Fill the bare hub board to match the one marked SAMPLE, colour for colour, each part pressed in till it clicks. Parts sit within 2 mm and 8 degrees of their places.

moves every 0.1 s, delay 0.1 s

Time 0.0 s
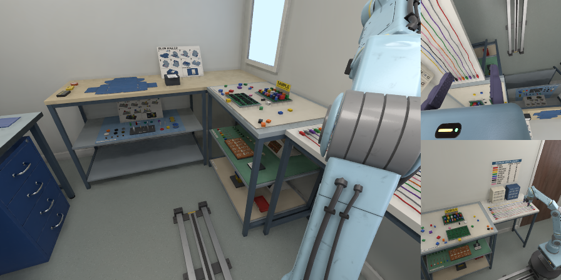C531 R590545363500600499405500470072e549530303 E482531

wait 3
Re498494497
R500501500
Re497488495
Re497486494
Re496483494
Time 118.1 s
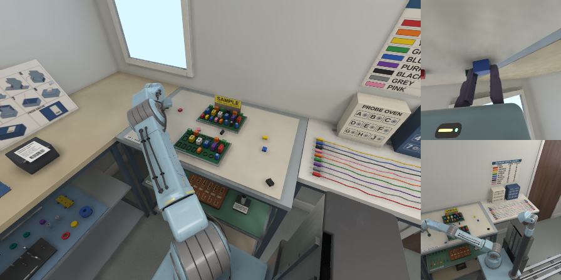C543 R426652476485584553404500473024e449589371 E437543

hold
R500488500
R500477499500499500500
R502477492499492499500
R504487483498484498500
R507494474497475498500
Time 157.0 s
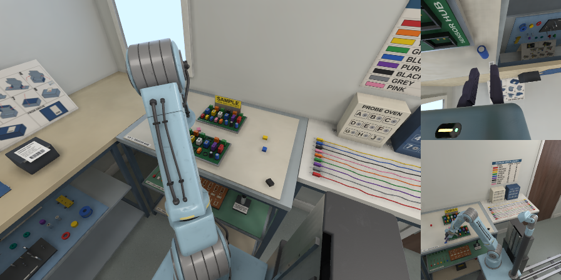C543 R447645399448584517469500405021e473538341 E437543

hold
R500502500
R501508500
R502513500
R502515500
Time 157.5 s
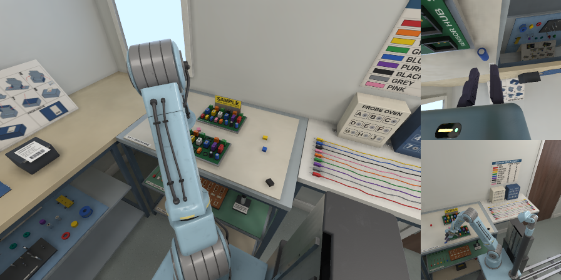C543 R447647399448584517469500405021e473539342 E437543

R501514499
R501512499
R500510500500501500479
R500506501
R500502502500500500500
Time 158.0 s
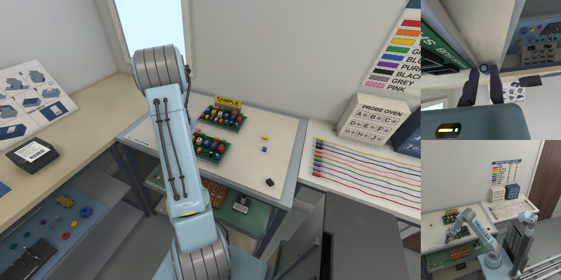C543 R448654398448584517469500405019e473542346 E437543

hold
hold
hold
hold
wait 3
R500488500
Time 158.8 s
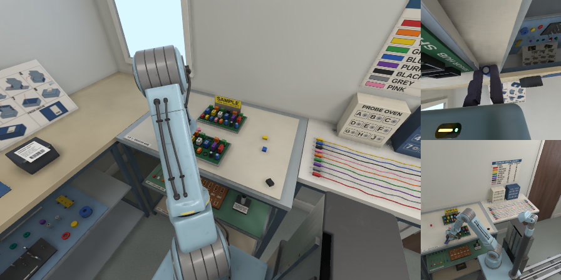C543 R448654399448584517469500405014e473543347 E437543

R501477500500500499500
R506478498497500494500
R513487497494500489500
R518492496491501483500
R523493494490501479500
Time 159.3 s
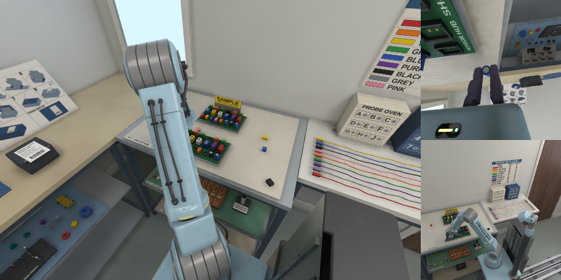C543 R451646398455588514469499405014e472538340 E437543

R525494494489501477500
R529494493488501474500
R533494492486502469500
R537494491485502465500
R541495490484502462500e454528506
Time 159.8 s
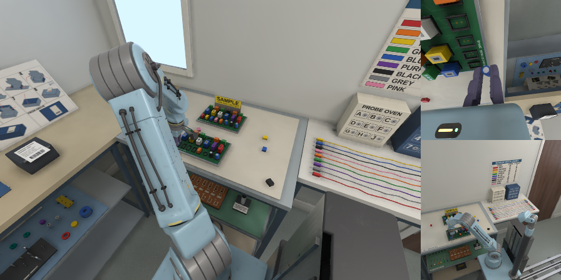C543 R466642395499600494464494407014e458540335 E437543

R545495489483502458500
R545496489484502456500
R543498490486501459500
R533501492489501468500
R521505495492500479500
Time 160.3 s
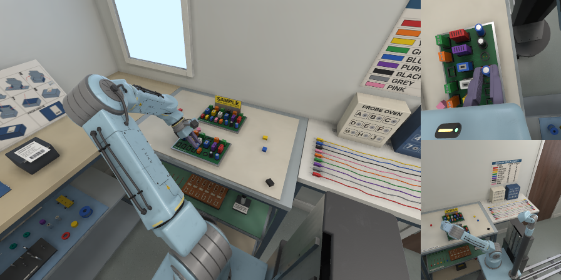C543 R488639389563571467456498410014e435559341 E437543

R510509497496500490500e486524507
R503512498
R501508499
R500503500
R500501500
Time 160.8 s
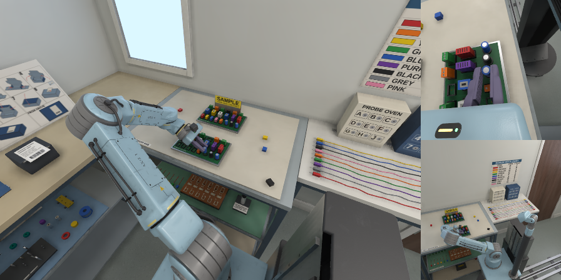C543 R494643387575555463455500411014e428570345 E437543

hold
hold
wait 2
R501502500
R502504500
R501505500
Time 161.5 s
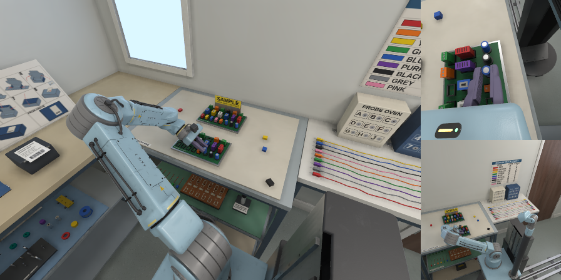C543 R494643388575555463455500411014e428570345 E437543

R500504500
R500503500
R500501500
hold
hold
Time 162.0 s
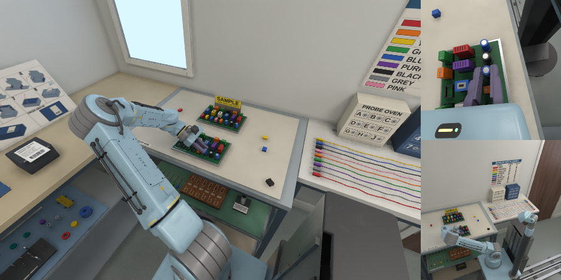C543 R494645388575555463455500411014e428571346 E437543

R500501500
R499502500501500499500
R499503500
R500505500
R501507500
R500509500
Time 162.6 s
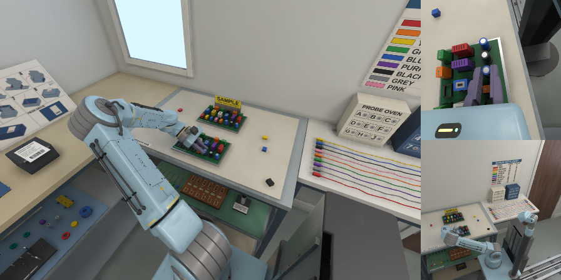C543 R494646388576554463455501411014e427572346 E437543

R500510500
hold
hold
hold
R500505500
R500502500500500502510
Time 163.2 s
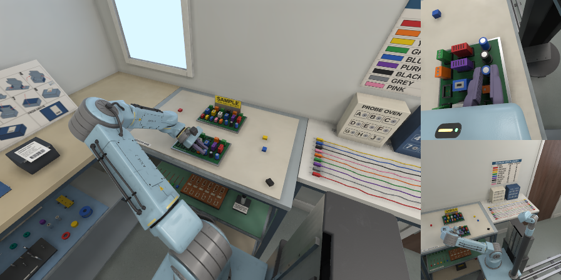C543 R494647388576553463455502411014e427574347 E437543

R500501500500500502507
hold
hold
hold
hold
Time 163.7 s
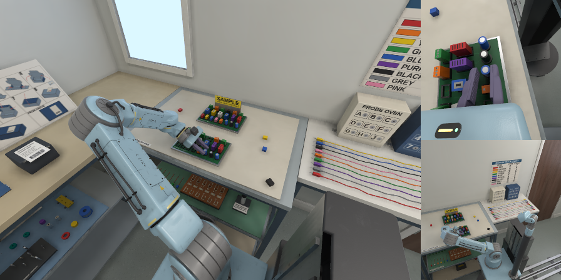C543 R494647388575554463455501411021e428573346 E437543

R500496499
R499491498
R498480498
R499471501
R499476508500498504500
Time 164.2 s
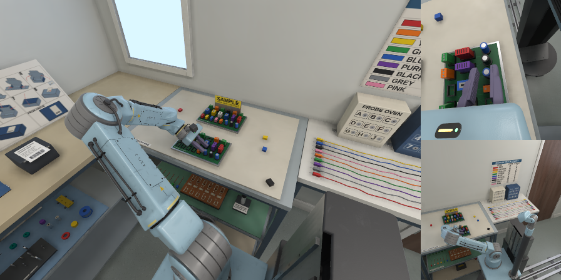C543 R494641387575555463455501411021e428569344 E437543

R497488518500495510508e514485500
R494499533501490518500
R492504547502485524500
R491508554503482528500
R489510558505479529500
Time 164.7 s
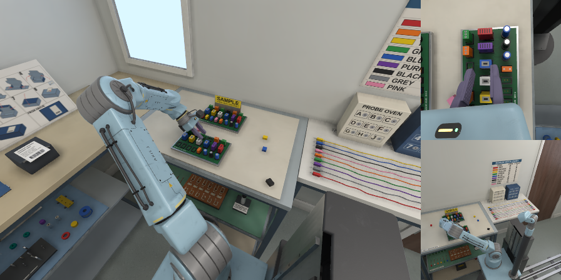C543 R491637403561575476473492404029e439560346 E437543

R490512557507478527500
R490513552508479525500
R493513540507484519500
R496512526505490512500
R496508512503495506500
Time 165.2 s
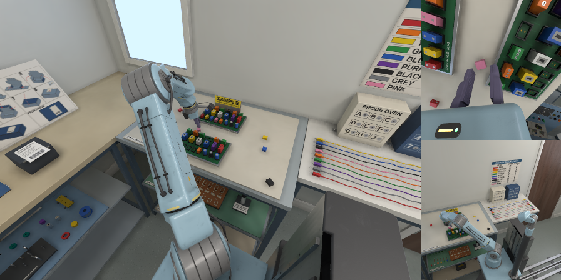C543 R486644429529596501510498401029e460556357 E437543

hold
R500501500
hold
hold
hold
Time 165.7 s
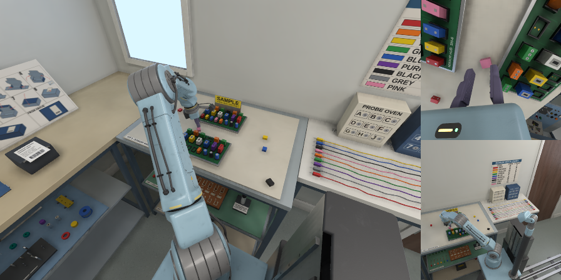C543 R486646431526597503512500401029e463557358 E437543

R501510500500498500500
R501519500500497500500
R501522500e496510507
R500516501500499500471
R499509501
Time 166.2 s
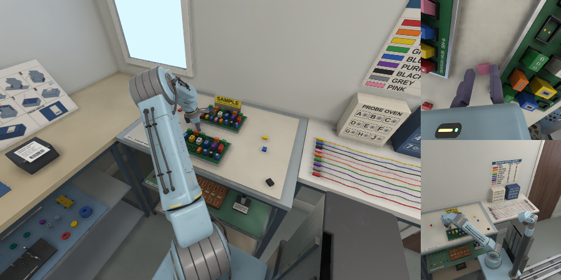C543 R486653431525597504515500401029e463560360 E437543

R500502502
R500500501
hold
hold
R500488500
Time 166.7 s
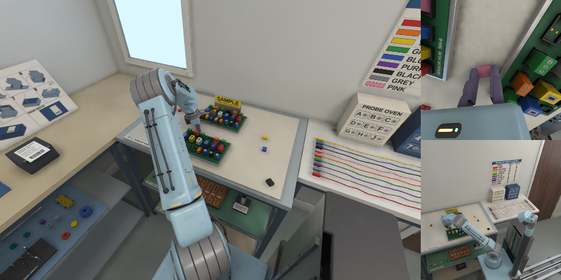C543 R486654431525597504516500401020e462561362 E437543

R499477501500499500500
R497478503500495500500
R494487507500489501500
R490493513500479501500
R485495518500470501500
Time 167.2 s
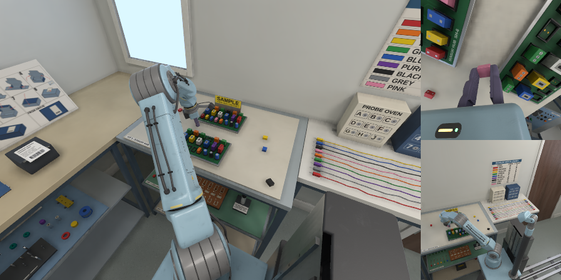C543 R485646434524597507527500404020e464558359 E437543

R482500520500466500500
R483503519501468500500
R488507515501476500500
R492509510501484500500
R496514504501492500500
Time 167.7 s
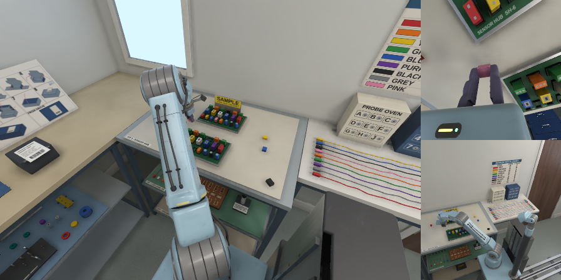C543 R477647443517597518573500431020e469559362 E437543

R499516501
R501514500
R500509500
R500504500
R500502500
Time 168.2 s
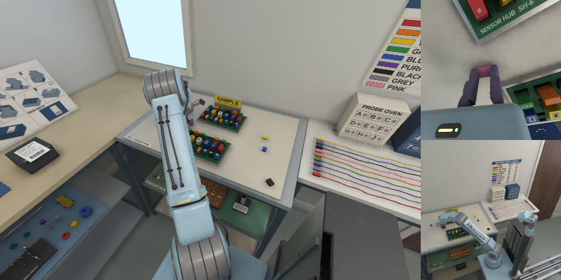C543 R476653444517597520575500434020e469561364 E437543

hold
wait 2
R500501500
R500503500
R500503500
R500500500
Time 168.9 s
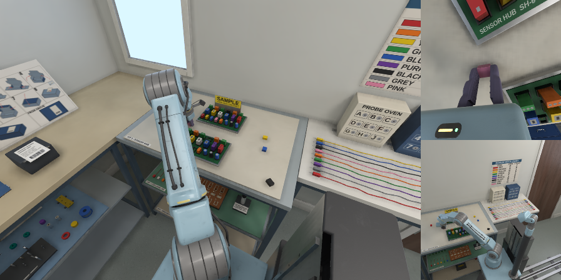C543 R476654444517597519575500434020e469562364 E437543

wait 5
R500500500500500500510
R500500500500500500508
hold
hold
hold
hold
R500488500
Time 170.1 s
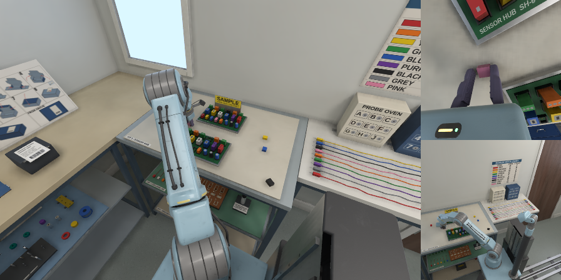C543 R476654444517597519575500434029e469562364 E437543

R500475500
R500467500503503505500
R499467501507509511500
R499471501512517521500
R497474501515525529500
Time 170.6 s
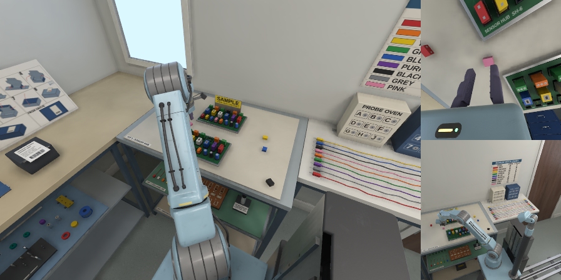C543 R476642444510597524571509430029e473555360 E437543

R498478501516531532500
R497480502516534533500
R498485501514534531500
R499489501511532527500
R498492501509531525500
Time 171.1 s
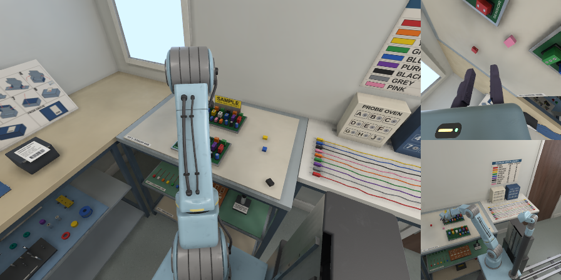C543 R474631444481582554506556418029e490543350 E437543

R498494502507531524500
R499496501506532524500
R497499501505535524500e524508506
R498501502504541526500
R497505502502543525500e491508511
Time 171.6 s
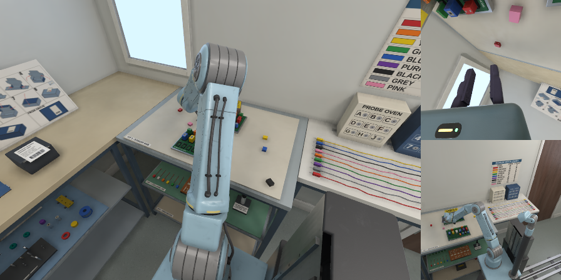C543 R473628445488565576435552445029e505543349 E437543

R495508502501544524500e479508512
R496511502498544523500e473510514
R496513502496541520500e475512514
R497515502495540518500e487519520
R497519501492541517500e490525524
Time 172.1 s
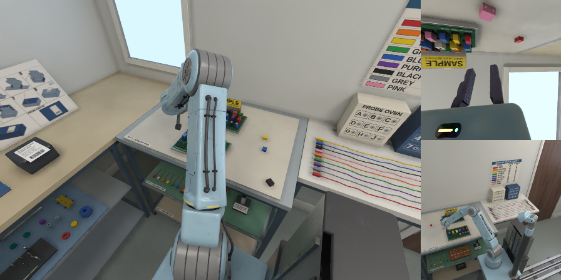C543 R472632446522566572402515516029e496548356 E437543

R498524501491535514500e488526523
R497529501493525509500
R498525501496514505500
R500513501
hold
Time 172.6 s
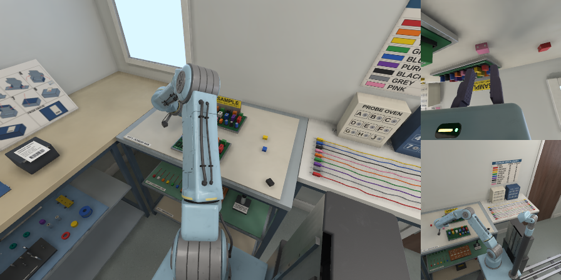C543 R471645446539580546424500565029e490560366 E437543

hold
hold
hold
R499509501500501500500
R498519501
R499522501
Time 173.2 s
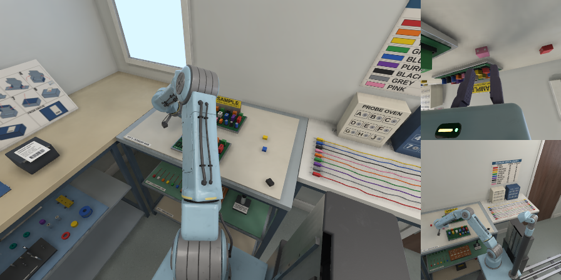C543 R470647446539580545425500566029e490561368 E437543

R500516500500500500471
R500509499
R500503499
R501499499
hold
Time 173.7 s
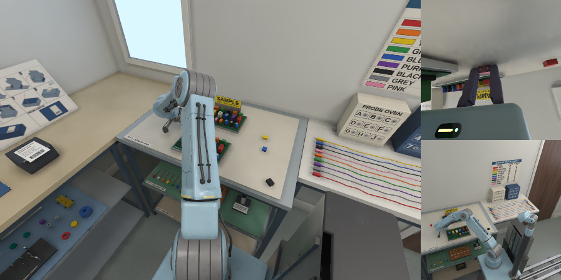C543 R470654446540580545425500566021e489565370 E437543

hold
hold
hold
hold
R500488500
R500477500501499500500
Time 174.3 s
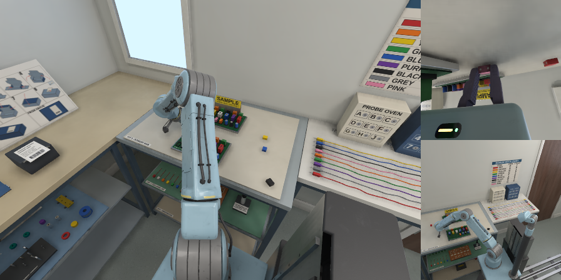C543 R470653446539580545425500566020e489565370 E437543

R501475496505494501500
R501482493508489502500
R502488490509484502500
R502492489509481502500
R503494487509480503500
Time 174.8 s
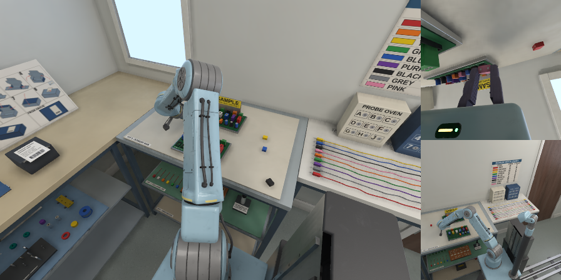C543 R471644444530576558416492553020e493554362 E437543

R503494487509480503500e534489488
R504494486507476503500e546494489
R504493485505472503500e550497486
R503492482504468502500e554500484
R504493482501467500500e549500483
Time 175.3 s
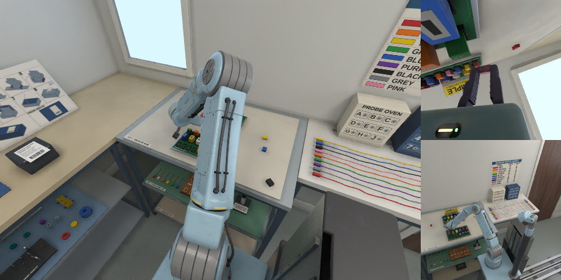C543 R472641436497568573402483512020e511549354 E437543

R505494483497467498500
R504494482494466496500
R503495483492469495500
R502496484490472493500
R502497485489474491500
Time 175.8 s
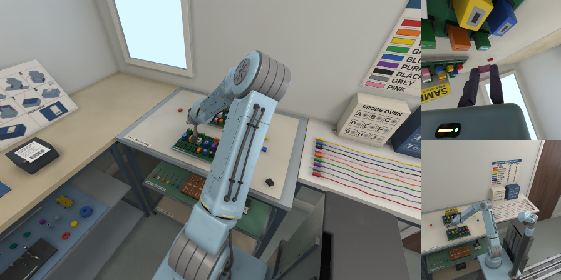C543 R474638426460574554412484456020e525546345 E437543

R502497485488475490500
R504498483485475486500
R503499481483476482500
R503498480482476478500
R504500478480478473500e464504512
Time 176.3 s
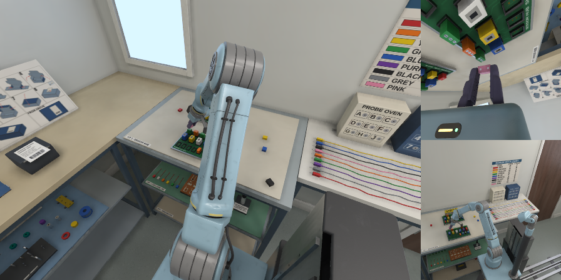C543 R476637416463592513437485424020e510541346 E437543

R504501476478479468500
R504503475478482462500
R504503474480486457500
R503505474485491455500
R503507474488494454500
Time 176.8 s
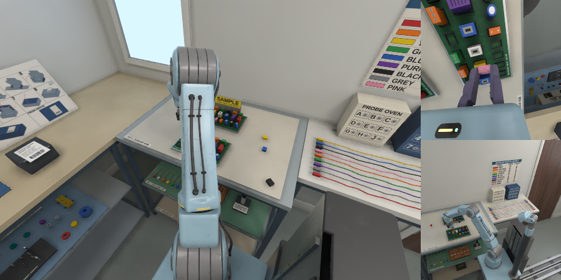C543 R479637403524593472456484412020e487545352 E437543

R501509480493496463500
R500511487497498475500
R500514493499499487500
R500515497499500495500
R500510500
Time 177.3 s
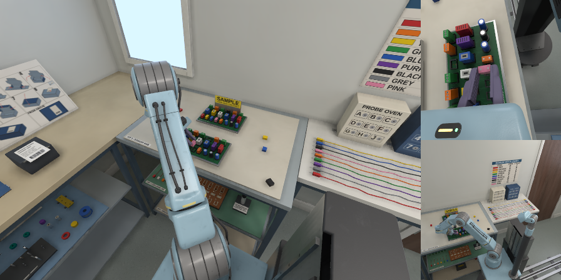C543 R480641394571561465456500410020e465554357 E437543

hold
hold
hold
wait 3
R500504500500500499500
R500507500499500497500
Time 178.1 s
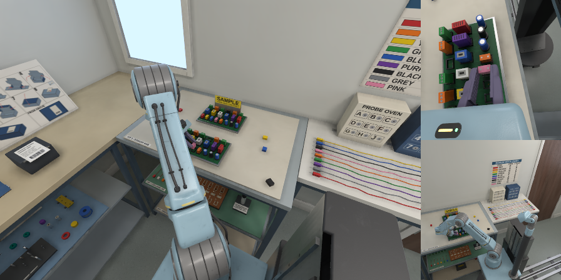C543 R480644394572560464456500410020e465556358 E437543

R500508501
R500507500
R501506500
R500507500
R500508500e503504505
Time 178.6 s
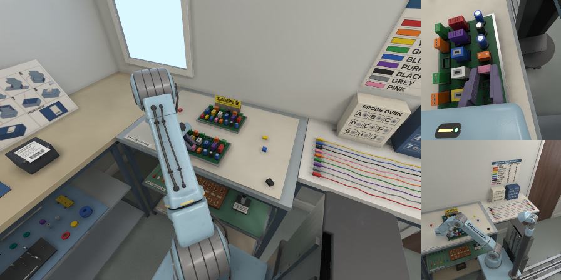C543 R480647394573558464456500410020e463559360 E437543

R500509500
hold
hold
R500505500
R500501499499499502510
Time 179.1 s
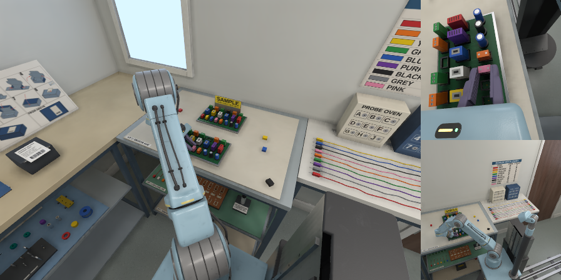C543 R480648394574557464455501411020e463560361 E437543

R500501499499500502506
R500501499500500501500
hold
R499499500
hold
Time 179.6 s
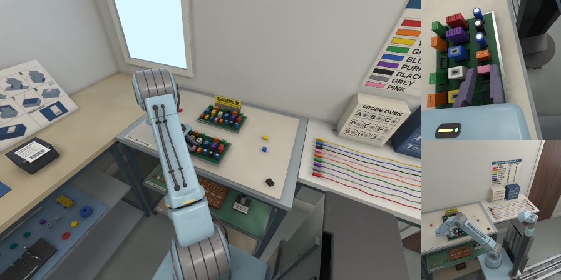C543 R480648394573558464456500410027e464559361 E437543

hold
hold
R499497499
R499491498
R499479498
R500470501500500501473
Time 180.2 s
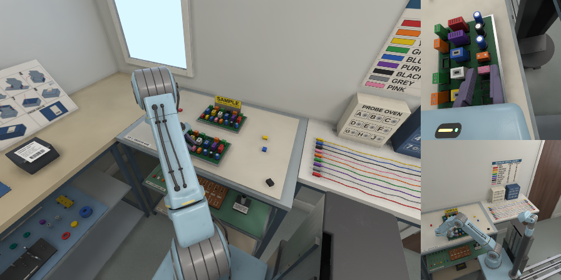C543 R480646393573558464456500410027e464558359 E437543

R502473511502500505500
R504483525505500510500
R508492545509500518500
R510498558512500524500
R510504551510500521500
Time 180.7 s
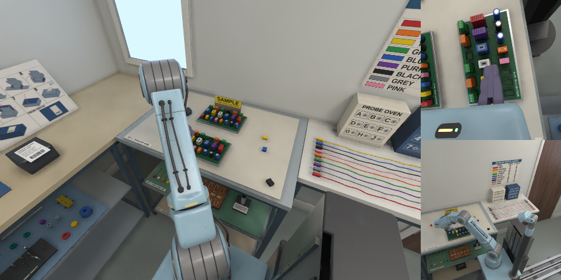C543 R482635407560575471456500410000e470552357 E437543

R506510536507500515500
R502512518504500508500
R501512506e507506505
R499507500e504503503
R500503500
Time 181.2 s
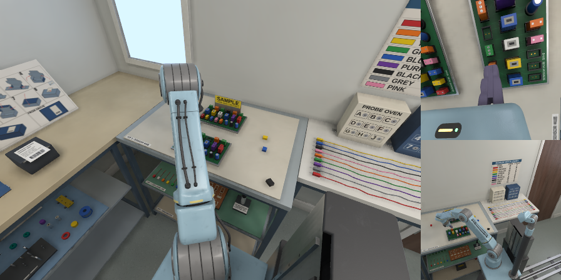C543 R484640420545587478456499410000e480556362 E437543

hold
hold
hold
R500506499
R500511499
R500510500
